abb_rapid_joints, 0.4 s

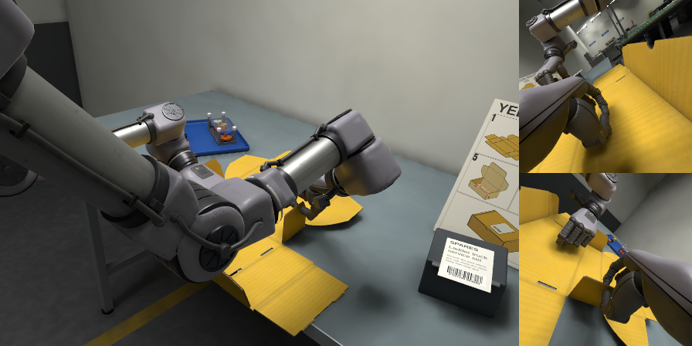R joints 33 1 68 51 -85 -77, 601 -126 862, 12 23 -96, 19 95 25, 0, tips 15 38 108, 21 51 109, 5 45 63, -12 43 56, -28 40 51. L joints 19 -11 75 47 -89 -81, 487 8 804, -2 -34 -94, -7 94 -34, 0, tips 17 -44 106, 21 -53 110, 5 -44 68, -12 -41 60, -27 -38 55. Torso joints 491. Base. Camera 21 -539 1317, 66 59 -47, 68 -73 4
T_ROB_R: MoveAbsJ [33.1,1.3,67.7,50.8,-85.3,-77.5], vmax, fine, tool0;
T_ROB_R: g_MoveTo 0.0;
T_ROB_R: Set_thumb [15.0,38.1,107.8];
T_ROB_R: Set_index [21.2,50.7,108.9];
T_ROB_R: Set_middle [5.0,45.0,62.9];
T_ROB_R: Set_ring [-11.8,43.0,55.6];
T_ROB_R: Set_little [-27.7,40.0,51.1];
T_ROB_L: MoveAbsJ [19.5,-10.7,75.3,46.6,-89.0,-80.5], vmax, fine, tool0;
T_ROB_L: g_MoveTo 0.0;
T_ROB_L: Set_thumb [16.9,-43.8,106.1];
T_ROB_L: Set_index [21.4,-53.5,109.7];
T_ROB_L: Set_middle [5.0,-43.7,68.4];
T_ROB_L: Set_ring [-11.5,-41.1,60.4];
T_ROB_L: Set_little [-27.3,-38.4,54.6];
Set_torso [491.5];
Set_base [0.0,0.0,0.0];

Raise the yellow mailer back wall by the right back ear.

T_ROB_R: MoveAbsJ [19.4,0.2,90.1,47.1,-82.3,-73.9], vmax, fine, tool0;
T_ROB_R: Set_thumb [20.0,54.1,99.8];
T_ROB_R: Set_index [20.2,35.7,96.9];
T_ROB_R: Set_middle [5.0,45.0,63.0];
T_ROB_R: Set_ring [-11.6,42.1,56.2];
T_ROB_R: Set_little [-27.5,40.1,51.0];
T_ROB_L: MoveAbsJ [19.7,-10.0,72.1,48.7,-87.7,-82.7], vmax, fine, tool0;
T_ROB_L: Set_thumb [14.9,-39.8,107.1];
T_ROB_L: Set_index [21.4,-49.5,108.7];
T_ROB_L: Set_middle [5.0,-43.7,69.0];
T_ROB_L: Set_ring [-11.4,-41.1,61.1];
T_ROB_L: Set_little [-27.1,-38.8,55.3];
Set_torso [490.0];
